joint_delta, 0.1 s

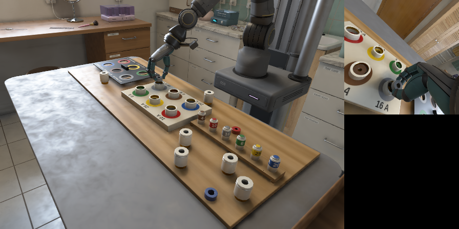R joints -14 9 -31 126 32 10 -31, 469 -104 75, 0 0 -100, 97 -25 0, 19, tips 13 23 104, 20 55 105, 6 54 105. Torso joints 499. Base. Camera 948 553 408, -55 -66 -52, -78 62 4

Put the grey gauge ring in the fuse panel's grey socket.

R514504519499522497478485t501512497i499493498m500494498 B500500500
